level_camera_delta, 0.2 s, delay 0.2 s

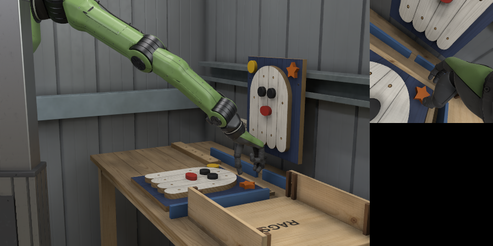R 201 409 1353, 2 100 0, 89 -1 45, 47, tips 15 15 124, 24 78 125, 6 78 125, -10 40 66. Base. Camera 486, 0 19 98, 100 0 0

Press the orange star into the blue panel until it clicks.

R499469501500500499499t500500500i500500500m500500500r500500500 B500500500
